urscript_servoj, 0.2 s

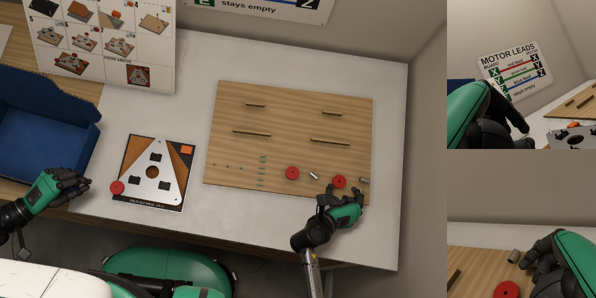R joints -34 48 10 111 -16 -53 148, 398 -521 51, 76 -2 -64, -2 -100 0, 29, tips 15 16 124, 15 77 126, 6 44 74, -10 40 66, -22 39 60. L joints -7 84 -48 131 -112 -33 172, 314 130 133, 43 -63 -64, -60 34 -73, 0, tips 15 -36 125, 16 -57 125, 6 -44 74, -10 -40 66, -22 -39 60. Torso joints 364. Base. Camera 124 -239 1146, 30 4 -95, 12 -99 0
servoj([-0.5982, 0.8417, 0.1780, 1.9334, -0.2736, -0.9224, 2.5778]) # right
rq_move(178) # right
set_thumb([0.015, 0.016, 0.124]) # right
set_index([0.015, 0.077, 0.126]) # right
set_middle([0.006, 0.044, 0.074]) # right
set_ring([-0.010, 0.040, 0.066]) # right
set_little([-0.022, 0.039, 0.060]) # right
servoj([-0.1305, 1.4722, -0.8374, 2.2839, -1.9633, -0.5741, 2.9976]) # left
rq_move(255) # left
set_thumb([0.015, -0.036, 0.125]) # left
set_index([0.016, -0.057, 0.125]) # left
set_middle([0.006, -0.044, 0.074]) # left
set_ring([-0.010, -0.040, 0.066]) # left
set_little([-0.022, -0.039, 0.060]) # left
set_torso([0.364])
set_base([0.000, 0.000, 0.0000])

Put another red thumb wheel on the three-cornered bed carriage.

servoj([-0.5261, 0.8357, 0.1265, 1.8867, -0.2803, -0.9213, 2.5689]) # right
set_ring([-0.010, 0.040, 0.065]) # right
servoj([-0.1293, 1.4702, -0.8370, 2.2823, -1.9642, -0.5719, 2.9989]) # left
set_thumb([0.015, -0.036, 0.124]) # left
set_base([0.000, 0.000, -0.0001])
